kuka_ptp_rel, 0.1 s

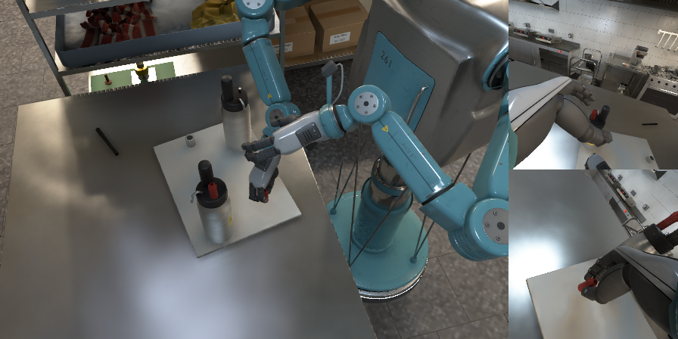R joints 86 17 -122 96 31 -46 89, 469 -15 901, 1 1 -100, 90 44 1, 11, tips 16 30 124, 24 57 125, 7 56 126. L joints 73 39 -66 127 32 -74 123, 494 34 1202, 29 -73 -62, -93 -36 0, 70, tips 15 -4 124, 21 -89 125, 4 -89 125. Torso joints 405. Base. Camera 758 554 1888, -25 -53 -81, -89 46 -3

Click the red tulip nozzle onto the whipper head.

R: PTP_REL {A1 3.61, A2 3.24, A3 -1.81, A4 4.33, A5 0.54, A6 2.59, A7 -2.22}
R: GRIP(0.0)
R: SET_thumb({thumb_x -0.5, thumb_y 1.3, thumb_z -0.1})
L: PTP_REL {A1 0.02, A2 0.06, A3 0.04, A4 0.04, A5 0.06, A6 0.01, A7 -0.01}
L: GRIP(70.4)
